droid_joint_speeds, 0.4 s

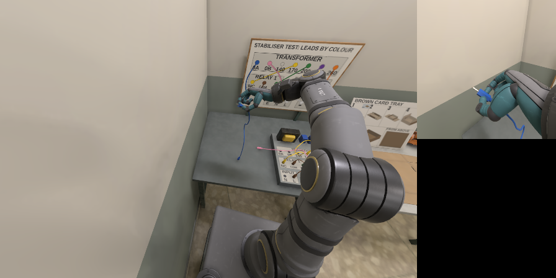R joints -14 12 -19 87 -116 -85 147, 442 175 447, -49 61 -63, 78 63 0, 3, tips 16 27 91, 16 47 92, 5 38 53. Torso joints 596. Base. Camera 14 179 763, 62 17 -77, 26 -97 0

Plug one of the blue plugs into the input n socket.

[0.00, 0.00, 0.00, 0.00, 0.00, 0.00, 0.00, 1.00, 0.000, 0.000, 0.000, 0.000, 0.000, 0.000, 0.000, 0.000, 0.000, 0.000, 0.001, 0.000, 0.000]
